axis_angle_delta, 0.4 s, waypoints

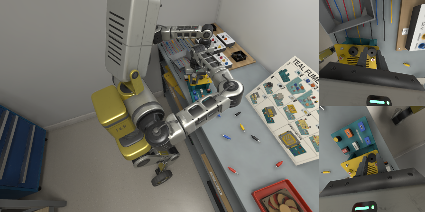R 413 58 954, 0 0 -100, -86 52 0, 24. L 552 167 954, 0 0 -100, 86 -52 0, 24. Base. Camera -1 -421 1640, 18 53 -83, 88 -47 -10

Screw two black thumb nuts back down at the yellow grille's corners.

right position: 0.0 0.0 0.0; rotation: 0.00 0.00 -1.00 5.2; gripper: 3.9
left position: 0.0 0.0 0.0; rotation: 0.00 0.00 -1.00 5.2; gripper: 3.9
base: 0.0 0.0 0.0
